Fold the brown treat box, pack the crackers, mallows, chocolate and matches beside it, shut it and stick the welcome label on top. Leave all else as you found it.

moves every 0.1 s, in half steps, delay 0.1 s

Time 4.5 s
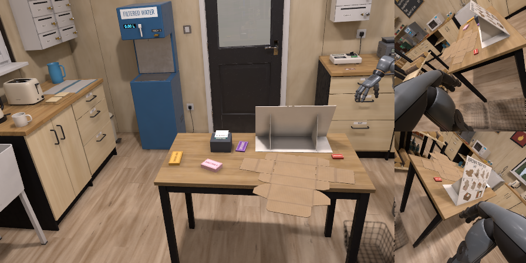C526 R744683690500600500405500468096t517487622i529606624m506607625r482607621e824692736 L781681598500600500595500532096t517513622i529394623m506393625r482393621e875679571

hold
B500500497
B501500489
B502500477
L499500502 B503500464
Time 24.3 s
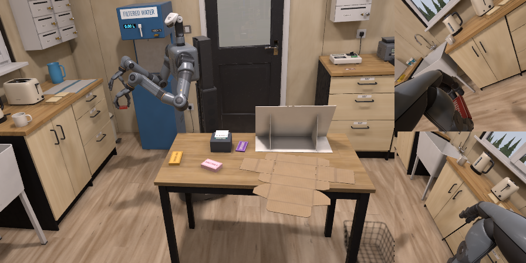C526 R321684840500600500405500468096t517487622i529606623m506607625r482607621e401692886 L353687746494600499598507518049t518487624i526421624m506421624r485421621e456680721

B575505562
B574505563
B574505563
B575505562
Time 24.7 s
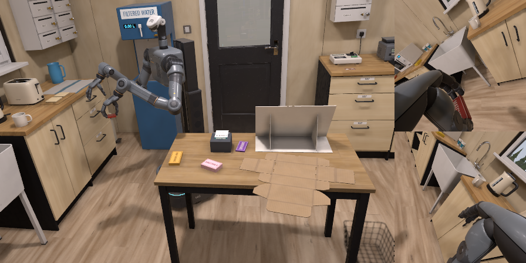C526 R291684797500600500413500450096t517487622i529606623m506607625r482607621e360692858 L341687711494600497593506537049t517487624i526421624m506421624r485421621e448680707

B575505562
B574505563
B572505562
B572505560
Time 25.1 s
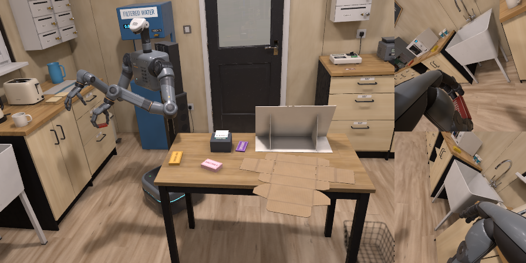C526 R273684755500600500423500436096t517487622i529606623m506607625r482607621e326692823 L337687680495600496585506552049t517487624i526421624m506421624r485421621e442680692

B571505558
B570504557
B568504555
B567504554
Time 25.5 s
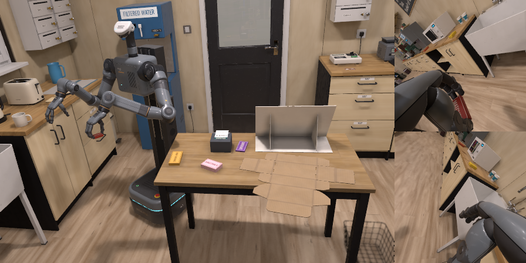C526 R261684700500600500439500421096t517487622i529606623m506607625r482607621e301692784 L340687640495600495572506569049t517487624i526421624m506421624r485421621e439680677

L502500501 B564504552
B562503549
B560503547
Lt501488499i500505500 B558503546
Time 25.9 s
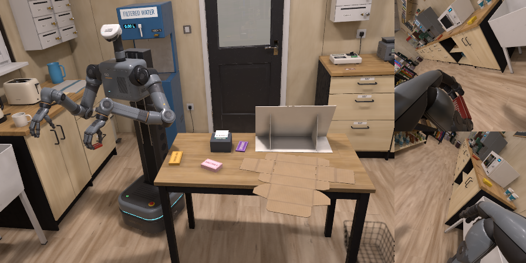C526 R259684660500600500452500412096t517487622i529606623m506607625r482607621e285692744 L347687613496600495560506580049t517487624i526421624m506421624r485421621e439680663

B555502545
B552502541
B550502539
B546501537
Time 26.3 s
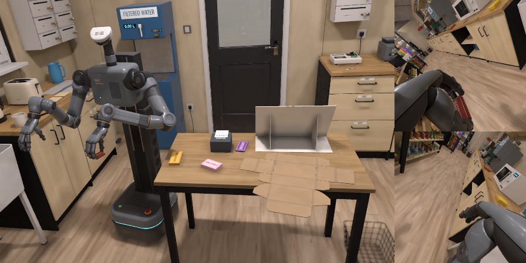C526 R265684616500600500467500406096t517487622i529606623m506607625r482607621e276692709 L358688585497600494546506589049t517487624i526421625m506421624r485421621e441680651

B543501533
B540501532
R500498503 B537501530
B533501527
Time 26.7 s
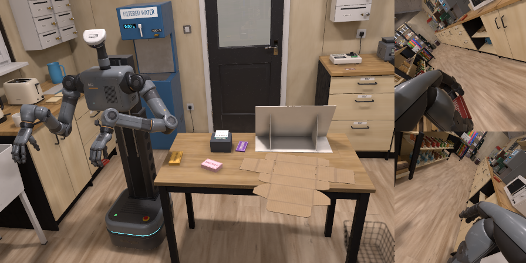C526 R272684587500600500478500402096t517487622i529606623m506607625r482607621e274692680 L369687566498600494535506593049t517487624i526421625m506421624r485421621e444680642

B529500523
B526500520
L497498503 B522500517
R497500503 B519500516
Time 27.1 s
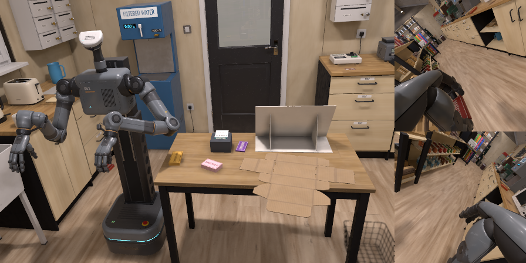C526 R280683568500600500486500401096t517487622i529606623m506607625r482607621e274692660 L378687555498600494528506596049t517487624i526421625m506421624r485421621e446680636

B515500513
B511500510
B507500507
B503500505
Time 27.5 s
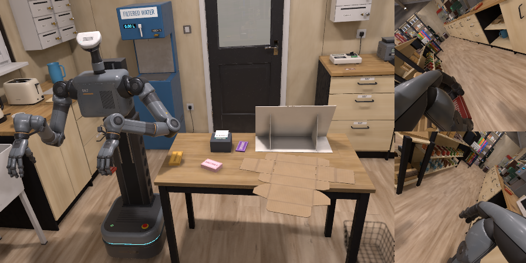C526 R283684558500600500490500401096t517487622i529606623m506607625r482607621e274692651 L382688549498600494525506597049t517487624i526421625m506421624r485421621e447680632

hold
hold
hold
hold
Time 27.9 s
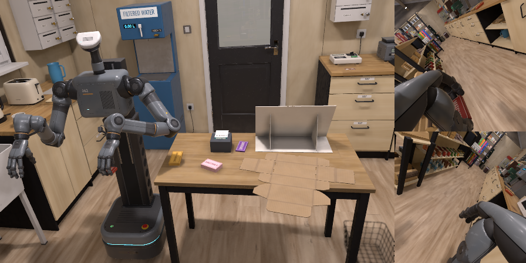C526 R284684557500600500490500400096t517487622i529606623m506607625r482607621e274692649 L383687548499600494524507597049t517487624i526421625m506421624r485421621e448680632

hold
hold
hold
B501500499
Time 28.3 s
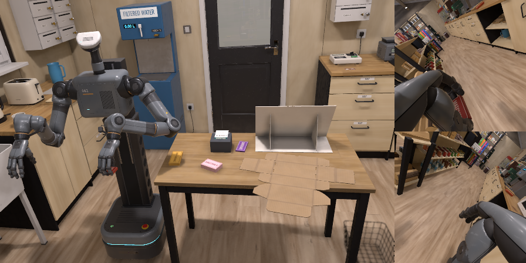C526 R284684557500600500490500400096t517487622i529606623m506607625r482607621e274692649 L383687548499600494524507597049t517487624i526421625m506421624r485421621e448680632

B506500498
B515500495
B524500491
B532499486
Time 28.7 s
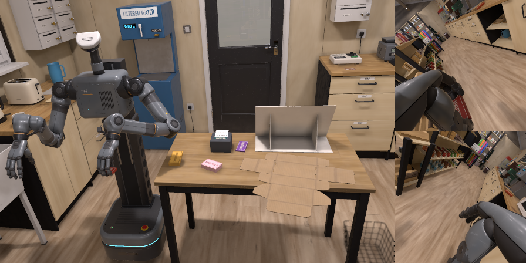C526 R284683554500600499490499400096t517487622i529606623m506607625r482607621e274692646 L382687545498600493524507597049t517487624i526421625m506421624r485421621e447680629

B540499483
B547499483
B553499483
B558499480
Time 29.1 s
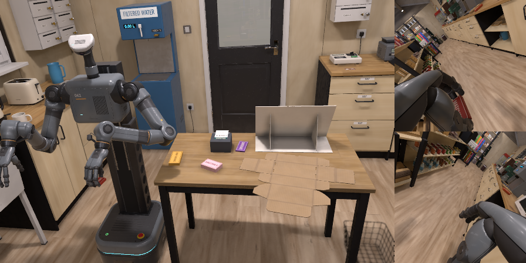C526 R275683538500600500486500401096t517487622i529606623m506607625r482607621e270692633 L374687525498600494528507596049t517487624i526421625m506421624r485421621e443680609

B563498479
R497502497 L497502497 B566498479
B569498479
B569498480
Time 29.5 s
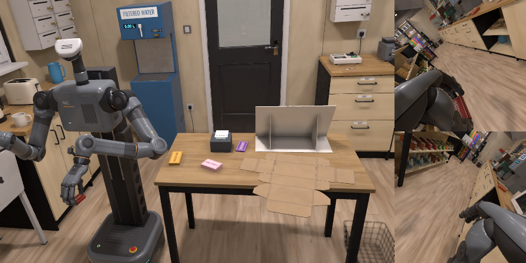C526 R264683519500600500480500402096t517487622i529606623m506607625r482607621e264692612 L361687500498600494534507594049t517487624i526421625m506421624r485421621e434680576

B569498479
B568498480
B565498481
B562499481
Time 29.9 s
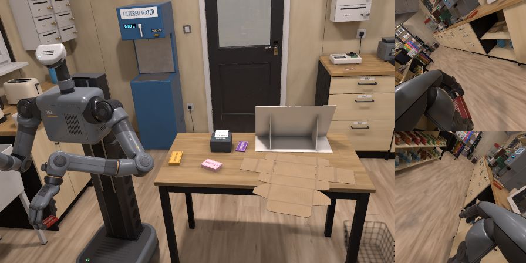C526 R247684492500600500473500404096t517487622i529606623m506607625r482607621e255692588 L342688466497600494541506591049t517487624i526421625m506421624r485421621e423680541

R502498501 L502498501 B558499483
B553499484
B546499485
B538499489
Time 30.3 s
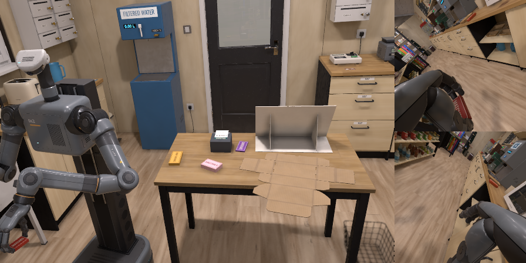C526 R235684475500600500468500405096t517487622i529606623m506607625r482607621e246692568 L329688445497600494545506589049t517487624i526421625m506421624r485421621e411680512

B531499492
B523500494
R502498504 B514500497
hold
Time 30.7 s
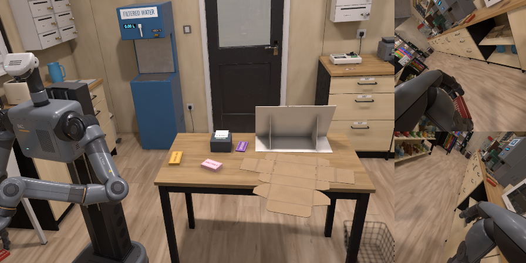C526 R226684464500600500465500406096t517487622i529606623m506607625r482607621e240692557 L320688431497600494548506588049t517487624i526421625m506421624r485421621e404680497

B501500502
B500500507
B500500514
B500500521
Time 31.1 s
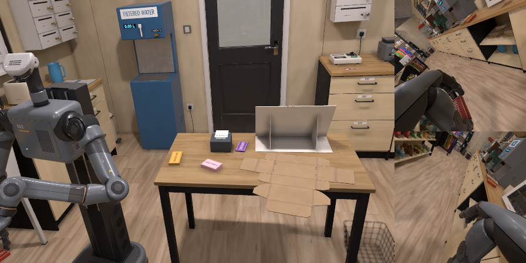C526 R227683464500600500466500406096t517487622i529606623m506607625r482607621e240692555 L321687431497600494547507588049t517487624i526421625m506421624r485421621e404680496

R503500497 B500500527
B500500533
L503498503 B500500538
B500500543
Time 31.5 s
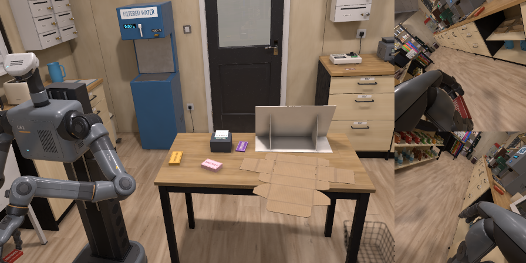C526 R236684456500600500473500404096t517487622i529606623m506607625r482607621e242692548 L332687430498600494540506591049t517487624i526421625m506421624r485421621e410680502

R501500498 B500500547
B500500552
B500500557
L502500501 B500500562
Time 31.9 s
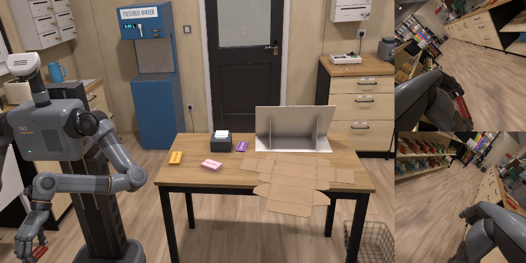C526 R256684442500600500489500401096t517487622i529606623m506607625r482607621e246692537 L355687433499600494525506597049t517487624i526421625m506421624r485421621e419680515

B500500566
B500500570
B500500573
L502500501 B500500576
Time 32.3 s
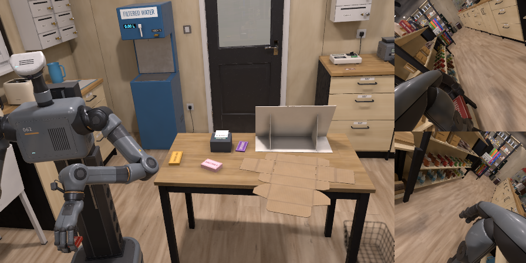C526 R284683431500600500510500400096t517487622i529606623m506607625r482607621e255692521 L383687442500600493504507600049t517487624i526421625m506421624r485421621e429680534

R502500501 B500500579
B500500581
B500500582
R500500500 B500500584
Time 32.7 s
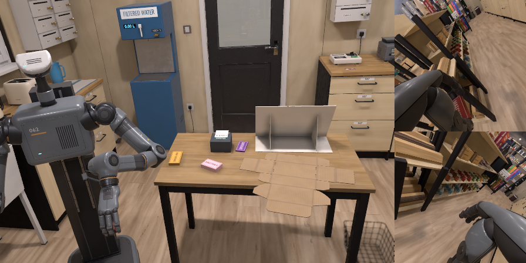C526 R315684425500600500530500405096t517487622i529606623m506607625r482607621e269692506 L409687456501600494484506598049t517487624i526421625m506421624r485421621e435680559

B500500585
B500500586
B500500586
B500500586
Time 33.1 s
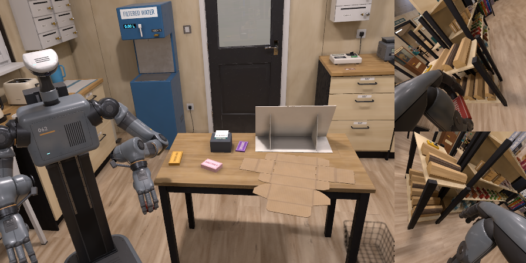C526 R357684428500600500556500417096t517487622i529606623m506607625r482607621e288692493 L438687484503600494456506590049t517487624i526421625m506421624r485421621e435680587

B500500585
B500500584
B500500582
B500500580
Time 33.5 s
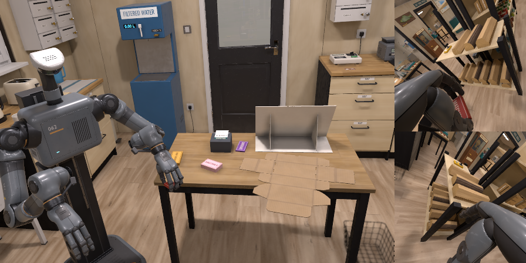C526 R389684438500600500573500432096t517487622i529606623m506607625r482607621e309692486 L455687511504600495437506578049t517487624i526421625m506421624r485421621e427680614

B500500577
B500500575
B500500572
B500499568
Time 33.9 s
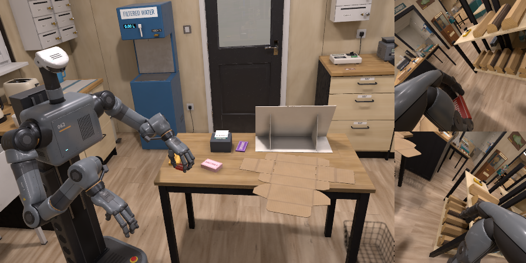C526 R422684459500600500589500454096t517487622i529606623m506607625r482607621e330692484 L467687547505600496419507558049t517487624i526421625m506421624r485421621e415680636

B500499564
B500499559
B500499555
R498500499 B500499550
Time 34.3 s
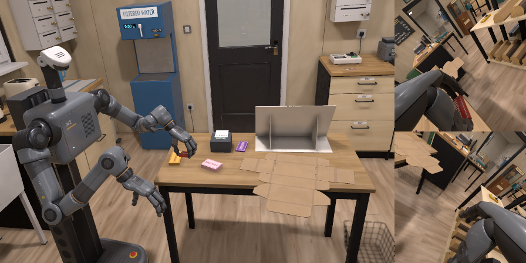C526 R442684479500600500596500471096t517487622i529606623m506607625r482607621e347692486 L469687574506600497409507542049t517487624i526421625m506421624r485421621e400680652

L500498497 B500499546
B501499540
B501499535
R500500497 B500499529
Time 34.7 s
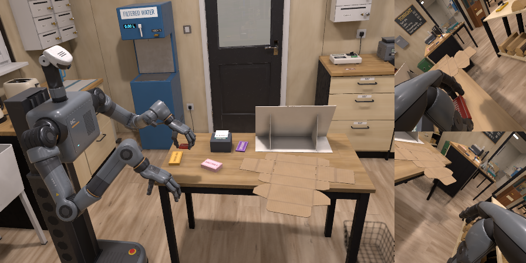C526 R453684495500600500599500484096t517487622i529606623m506607625r482607621e359692490 L467687593506600498405507530049t517487624i526421625m506421624r485421621e389680662

B500499524
B500499517
R497500497 L500500497 B500499512
R500500497 Li501505500r499502500 B500499506
